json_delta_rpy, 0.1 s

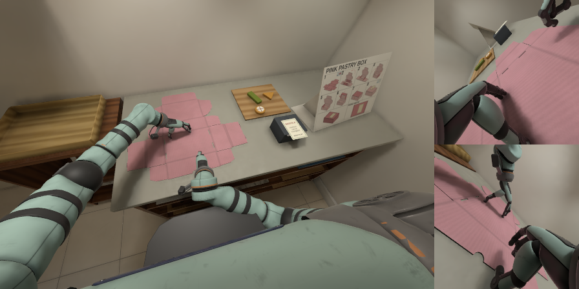R 359 -27 827, 25 -4 -97, 96 -14 25, 29, tips 13 11 90, 13 68 91, 5 37 62. L 558 44 813, 2 -3 -100, -19 98 -3, 81, tips 13 9 102, 18 -89 104, 3 -90 105. Base. Head -14 53. Camera 100 -17 1398, 51 -15 -85, -25 -97 2

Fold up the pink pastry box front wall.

{"right": {"position": {"x": 0.5, "y": -0.4, "z": -6.0}, "rotation": {"roll": 0.1, "pitch": 0.1, "yaw": 0.0}}, "left": {"grip": 0.88}}
